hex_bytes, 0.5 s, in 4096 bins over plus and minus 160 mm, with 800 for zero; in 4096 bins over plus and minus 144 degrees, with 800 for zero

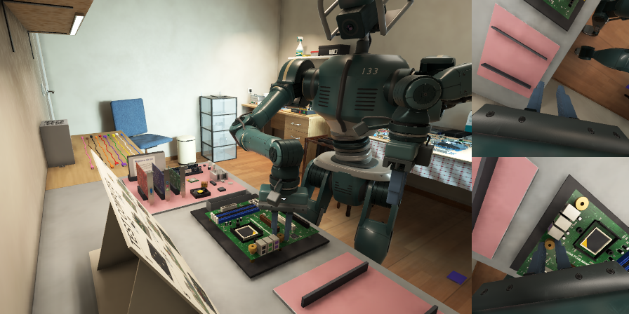R 114 387 584, 0 100 -1, -98 0 18, 19. L 332 246 512, 1 100 0, 65 0 76, 26. Base. Camera 443, 0 31 95, 100 -1 0

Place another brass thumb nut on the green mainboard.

8197E17FF7FF800A63E29800800800800800800C46800800800
